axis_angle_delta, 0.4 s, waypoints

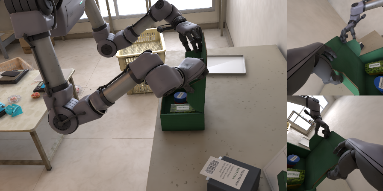R 476 -133 1018, 34 46 -82, 42 71 57, 61, tips 14 7 125, 24 84 125, 5 84 125, -11 40 65, -27 38 59. L 486 89 1018, 30 -49 -82, -35 75 -57, 62, tips 14 -8 124, 24 -85 125, 5 -84 125, -11 -40 67, -27 -38 60. Base. Camera 428 -961 1512, -14 83 -54, 99 8 -13

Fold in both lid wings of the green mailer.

right position: -0.1 1.6 0.2; rotation: 0.85 0.21 -0.48 8.5; gripper: 6.1; thumb: 0.1 0.1 0.0; index: 0.0 0.1 0.0; middle: 0.0 0.1 0.0; ring: 0.0 0.0 0.1; little: 0.0 0.0 0.0
left position: -0.3 -1.6 0.2; rotation: -0.80 0.33 0.50 8.4; gripper: 6.1; thumb: 0.3 -0.2 0.0; index: 0.0 0.1 0.0; middle: 0.0 -0.3 0.0; ring: 0.0 0.0 -0.1; little: 0.0 0.0 -0.1
base: 0.0 0.0 0.0
